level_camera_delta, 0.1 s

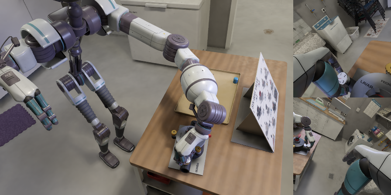R -408 501 491, 0 100 0, 77 0 -64, 119, tips 21 -14 152, 30 130 154, 6 130 155. L 63 896 523, -1 100 -1, 78 1 62, 23, tips 21 -29 153, 22 -88 155, 9 -56 78. Base. Camera 1795, -8 69 72, 99 12 0

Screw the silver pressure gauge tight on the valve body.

R499500500500500500500 L499498500501526500485t500489497i502514497m500500500 B500500500
